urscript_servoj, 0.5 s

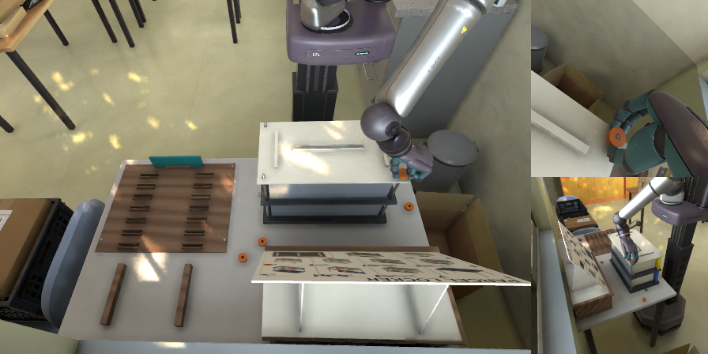R joints -52 68 -50 110 -76 -77 30, 417 189 252, 0 0 -100, -4 100 0, 19, tips 13 29 124, 24 63 125, 7 63 125, -10 41 59, -22 40 53. Torso joints 925. Base. Camera 890 -114 917, -57 -7 -82, -3 100 -6
servoj([-0.9101, 1.1955, -0.8652, 1.9276, -1.3322, -1.3361, 0.5173])
rq_move(204)
set_thumb([0.013, 0.029, 0.124])
set_index([0.024, 0.063, 0.125])
set_middle([0.007, 0.063, 0.125])
set_ring([-0.010, 0.041, 0.059])
set_little([-0.022, 0.040, 0.053])
set_torso([0.925])
set_base([0.000, 0.000, 0.0000])

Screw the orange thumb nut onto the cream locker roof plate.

servoj([-1.1833, 1.0633, -0.7265, 2.2240, -0.4339, -0.6672, 1.0381])
rq_move(243)
set_thumb([0.019, 0.049, 0.118])
set_index([0.022, 0.055, 0.123])
set_middle([0.006, 0.056, 0.122])
set_ring([-0.010, 0.042, 0.056])
set_little([-0.022, 0.041, 0.051])
set_base([0.000, 0.000, 0.0001])
